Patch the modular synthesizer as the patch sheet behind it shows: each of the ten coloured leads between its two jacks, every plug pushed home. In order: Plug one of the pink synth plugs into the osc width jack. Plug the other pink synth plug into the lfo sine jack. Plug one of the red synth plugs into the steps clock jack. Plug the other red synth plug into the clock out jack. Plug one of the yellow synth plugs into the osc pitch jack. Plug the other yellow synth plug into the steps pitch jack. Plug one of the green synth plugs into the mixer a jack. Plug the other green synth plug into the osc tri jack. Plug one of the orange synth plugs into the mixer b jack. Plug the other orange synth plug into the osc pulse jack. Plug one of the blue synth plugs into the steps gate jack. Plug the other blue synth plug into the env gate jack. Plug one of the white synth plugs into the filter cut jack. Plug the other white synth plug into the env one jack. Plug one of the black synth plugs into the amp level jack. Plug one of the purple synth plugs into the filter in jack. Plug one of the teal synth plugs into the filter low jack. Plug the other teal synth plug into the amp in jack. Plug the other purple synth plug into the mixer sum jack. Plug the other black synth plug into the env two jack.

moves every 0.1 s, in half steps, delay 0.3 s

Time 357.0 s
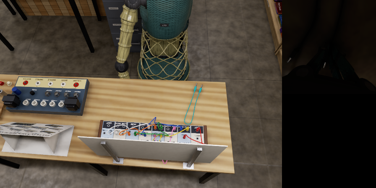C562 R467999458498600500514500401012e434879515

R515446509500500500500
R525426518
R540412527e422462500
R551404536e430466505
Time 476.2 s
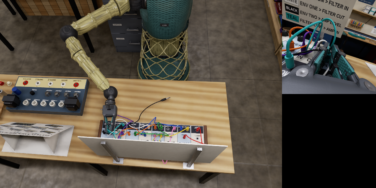C562 R433811354500514401400500500012e364770504

R502502500502498500508
R500494504
R499490514
R498490534
R498488556
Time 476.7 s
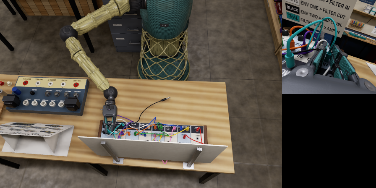C562 R433812354501515401400500499018e364770504

R499480572
R502470576500500500508
R502460560
R501456538500500500531
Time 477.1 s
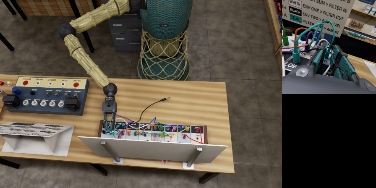C562 R433809361501515401400500499020e361768509

R501468518
R500482506
R502492502
hold
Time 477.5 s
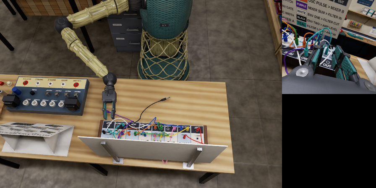C562 R433802374501515401400500499040e355765519

hold
hold
R500494500
R500486500
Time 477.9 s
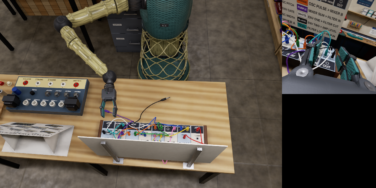C562 R433799375501515401400500499055e355764520

R502474506502500500500
R503464514506500500500
R505468538518500501500
R506478560528500500500
R507490574538500501500
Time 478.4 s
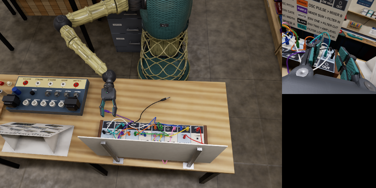C562 R433797375501516401400500499056e354762520

R508500576546500501500e493444537
R507502564552500500500e502444522
R503504546556500500500
R498504528558500502500
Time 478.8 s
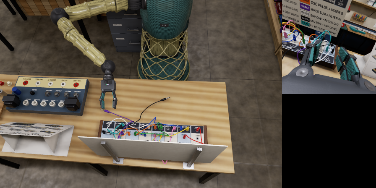C562 R433792387501534406400500499056e352752528

R495502514558500502500
R492502507560498502500
R490502505562494501500e540462447
R490500505560484504500e540474443
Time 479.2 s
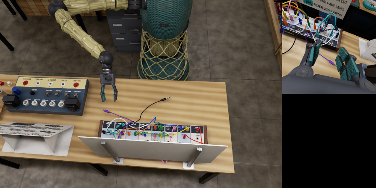C562 R433793397501567426400500499056e354740530

R490502505559472506500e544480439
R492500503553460510503e545484436
R492500503547452513500
R492500503537448513500
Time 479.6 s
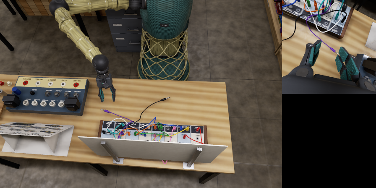C562 R431793399503592461400500493056e362732520

R490500503525444510500
R488500501513442509500
R486500501504442506500
R488506499502442502503
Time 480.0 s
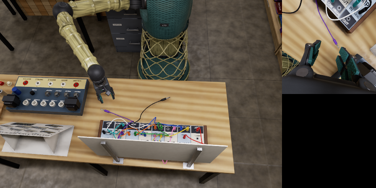C562 R429793400502600495408500460058e370729508

R487518493500444500500
R489536483500448500500
R490556471500456502500
R494570468500468502500
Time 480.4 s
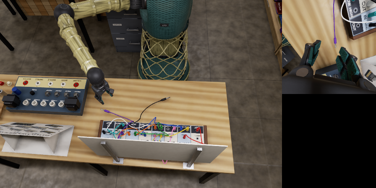C562 R426794400499600501434500425060e372730506

R496580476500480500500
R497576488498490500500e499538486
R500566496
R502546500
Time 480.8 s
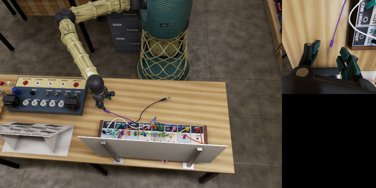C562 R424805395498600501463500407062e373736502

R504524502
R502508502
hold
hold
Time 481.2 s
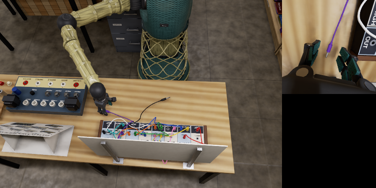C562 R423819393498600501467500406062e373742499

hold
R502500500500500500466
R504502498
R508504495500502500500
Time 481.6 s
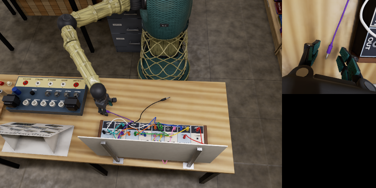C562 R423821393498600501467500406062e372743499

R510506495
R510506495
R508506495
R508508495500502500500
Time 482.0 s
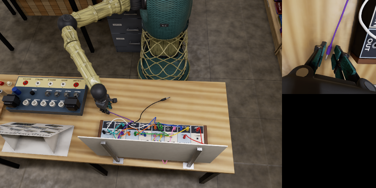C562 R424821392498600501466500406028e373743499

R508508497
R506508498
R504510498
R504510498
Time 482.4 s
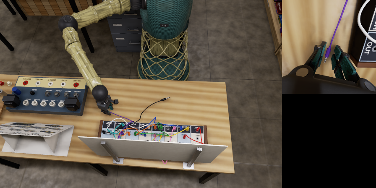C562 R426823391498600501465500406028e374743497

R504510500
R502510500
R500510500
R500510500
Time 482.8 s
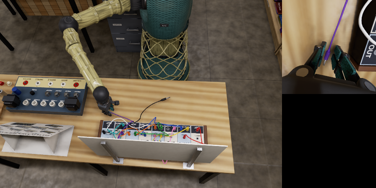C562 R427825391498600501465500406028e375744496

R502510500
R502508500
R502498500
hold
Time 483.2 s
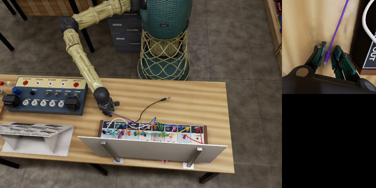C562 R426828391498600501465500406028e375745496

hold
hold
hold
hold
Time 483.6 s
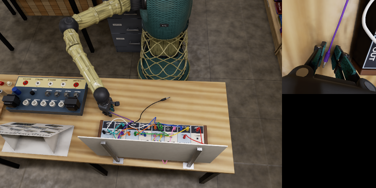C562 R427828391498600501465500406028e375745496

R500500500500500500472
hold
hold
hold
hold
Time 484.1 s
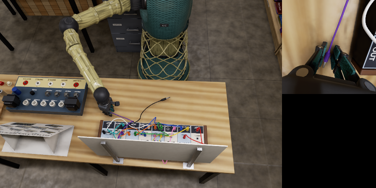C562 R427828391498600501465500406014e375745496

hold
R502490502
R502478502
R502452500
R502422502500502500500
R505392510500506500500
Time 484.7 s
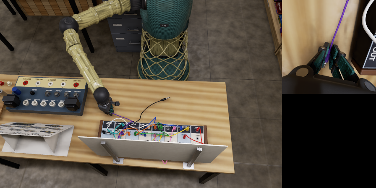C562 R427827391498600501465500406012e375745496

R511376519500510500500
R522376532502524500500
R535388540502538500500
R542420531502550500500
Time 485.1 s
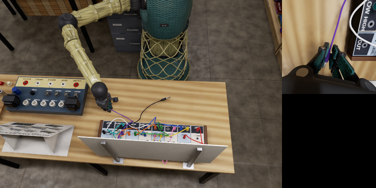C562 R427815391498600500464500407012e375738498

R547452517502558500500
R548480504502560500500e521480486
R548494499498560498500
R548498497487560493500
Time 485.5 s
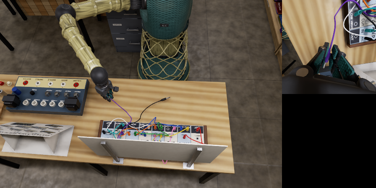C562 R433788398498600501440499420012e376727503

R548498495477560488500
R544498495465556487500
R542500495455550487500
R542498493445540490500
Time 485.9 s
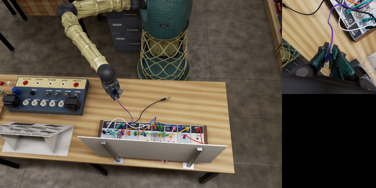C562 R443786398500600498411499454012e379723501

R544496493439530494500e477494536
R546496495440518496500
R546498495440506496500
R541496491442500498500e497492510
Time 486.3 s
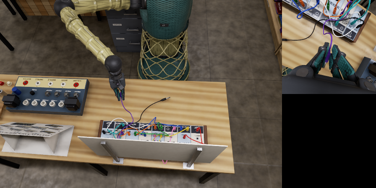C562 R453786397502594466400499491012e375720508

R539496489446498500500e502496500
R536496475448498500500
R529498454446498500500
R517498431444498500500
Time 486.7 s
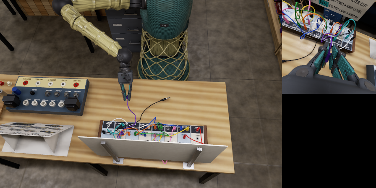C562 R462785395500571429400500500012e373719512

R509498409442498500500
R501502400444500500500
R495516410452500500500
R495532432464498501500
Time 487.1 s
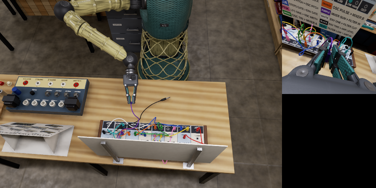C562 R468784385500539408400500500012e374727505

R497542462478498502500
R499544484490500501500
R500532496
R500518500
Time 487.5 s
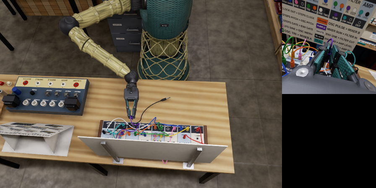C562 R467788366500507400400501500012e377745494

hold
hold
R502500500
hold
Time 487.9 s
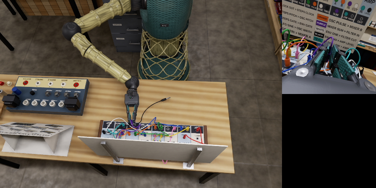C562 R467795364500503400400501500012e378751491

R500500500
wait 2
R502502500
R500510498
R500522498
R500536496
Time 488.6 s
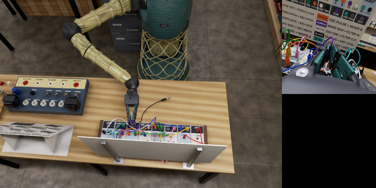C562 R467795364501503400400500499012e378751491

R500542498
R498528504
R497510512
R496500526
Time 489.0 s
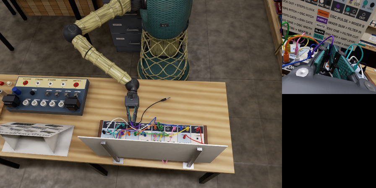C562 R467801364501503400400500499012e378754490

R495500538
R495500536
R496498526
R499498512
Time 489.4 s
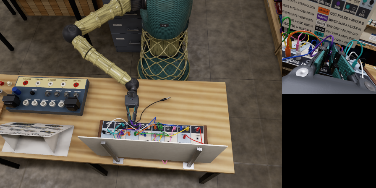C562 R466803368501503400400500499012e377756491

R502500502
R503500490
R505500480
R506500469
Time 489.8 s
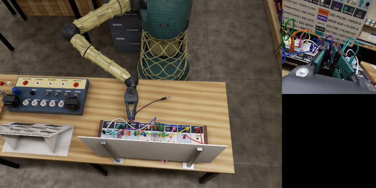C562 R465803372501503400400500499012e374756494

R507500465
R506498473
R503498486
R502498494
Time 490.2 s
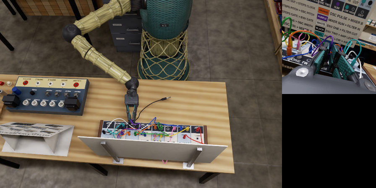C562 R466803367500503400400500500012e376756492

hold
hold
hold
R501500508
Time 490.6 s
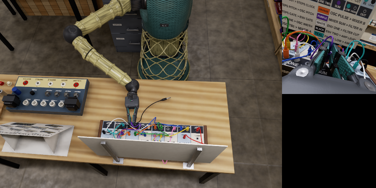C562 R466803364501503400400500500012e378756490

R501500516
R500498532
R499498546
R497500546
R499502538
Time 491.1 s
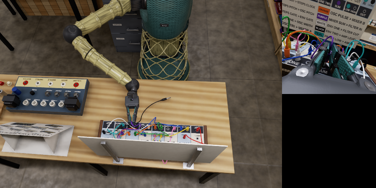C562 R466803366501503400400500499012e377756490

R500508522
R495514512504500502500
R487532513508500501500
R482546521512500499500
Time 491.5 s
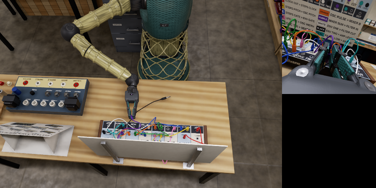C562 R466803375501503400400500499012e373756495

R476544530512500499500
R470530534510500501500
R470516530
R478504522
